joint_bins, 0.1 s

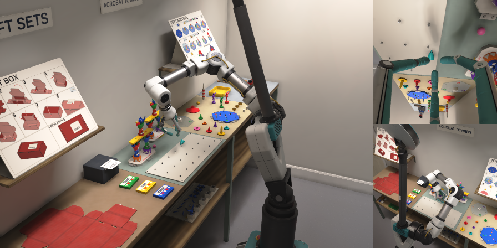R joints 144 15 -120 87 -68 102 -94, 583 -107 88, -2 -49 -87, 89 -41 21, 25, tips 0 -19 199, 17 10 199, -16 9 199. Torso joints 128. Camera -228 1682 1002, 35 -84 -40, -92 -39 0

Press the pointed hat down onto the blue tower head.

128 128 126 130 127 127 130 37 128 128 128 128 128 128 128 128 128 128
